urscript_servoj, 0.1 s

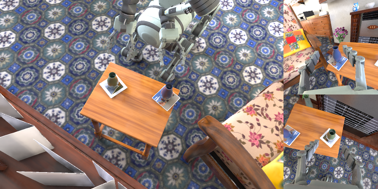R joints 85 28 -90 111 54 -79 74, 582 5 631, 52 12 -85, 21 -98 -1, 81. L joints 105 7 -147 131 48 -115 -7, 480 225 626, 75 61 -25, 63 -78 0, 81. Torso joints 119. Camera 1122 404 1565, -41 -19 -89, -55 83 7
servoj([1.4755, 0.4802, -1.5781, 1.9311, 0.9415, -1.3765, 1.3002]) # right
rq_move(78) # right
servoj([1.8376, 0.1245, -2.5602, 2.2896, 0.8463, -2.0089, -0.1293]) # left
rq_move(76) # left
set_torso([0.119])

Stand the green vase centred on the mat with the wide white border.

halt
